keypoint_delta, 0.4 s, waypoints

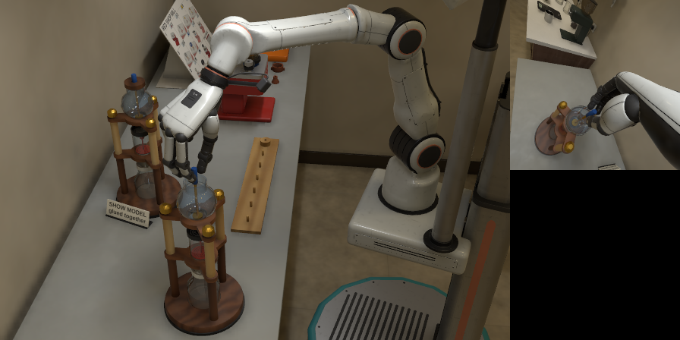R -137 813 1118, -2 100 0, -73 -1 -68, 13, tips 21 50 177, 34 86 178, 9 83 177, -14 60 80, -31 59 73. Base. Camera 1244, 0 59 81, 100 1 0

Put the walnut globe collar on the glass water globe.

R500498500508500506495500495t500495500i500503500m500504500r500497507l501497511 B500500500
